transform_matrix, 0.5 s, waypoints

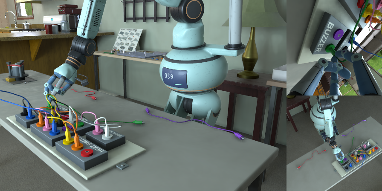R 572 -190 780, 65 0 -76, 76 1 65, 17, tips 0 28 101, 9 6 144, -8 6 144. Base. Camera 977 730 1068, -67 -68 -28, -71 70 -1
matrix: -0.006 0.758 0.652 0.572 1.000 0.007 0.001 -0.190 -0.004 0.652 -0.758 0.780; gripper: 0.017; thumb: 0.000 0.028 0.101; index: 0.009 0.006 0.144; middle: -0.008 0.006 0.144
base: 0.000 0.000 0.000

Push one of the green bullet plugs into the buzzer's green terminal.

matrix: -0.006 0.763 0.647 0.574 1.000 0.006 0.002 -0.190 -0.003 0.647 -0.763 0.784; gripper: 0.000; thumb: 0.000 0.028 0.102; index: -0.003 0.003 0.138; middle: 0.006 0.001 0.137
